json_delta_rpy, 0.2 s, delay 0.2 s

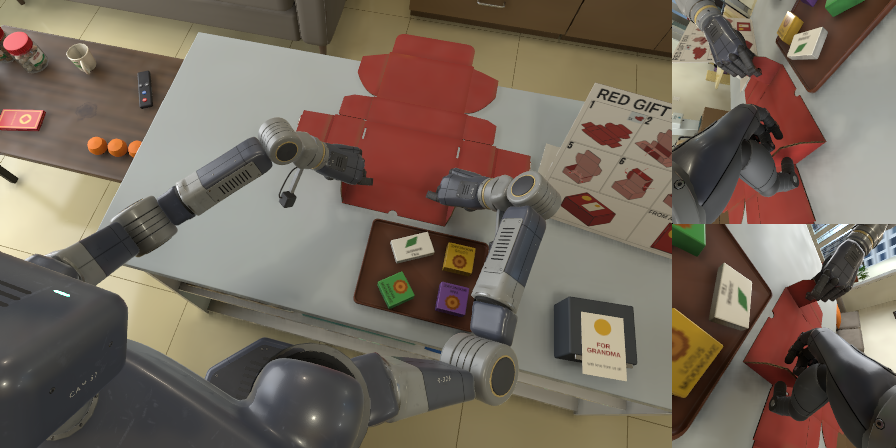R 561 -360 50, 35 -2 -94, 4 100 0, 16, tips 17 25 107, 17 69 108, 6 43 74, -10 40 66, -22 39 60. L 563 -126 49, 34 1 -94, -2 100 0, 16, tips 17 -25 107, 17 -69 108, 6 -44 74, -10 -40 66, -22 -39 60. Base. Camera 87 -263 952, 37 14 -92, 25 -97 -4

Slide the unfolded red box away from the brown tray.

{"right": {"grip": 0.11, "thumb": {"thumb_x": 0.5, "thumb_y": 4.5, "thumb_z": 0.4}, "index": {"index_x": 0.0, "index_y": -5.1, "index_z": -0.1}}, "left": {"grip": 0.11, "thumb": {"thumb_x": 0.0, "thumb_y": -5.6, "thumb_z": 0.3}, "index": {"index_x": 0.0, "index_y": 5.5, "index_z": -0.5}}}
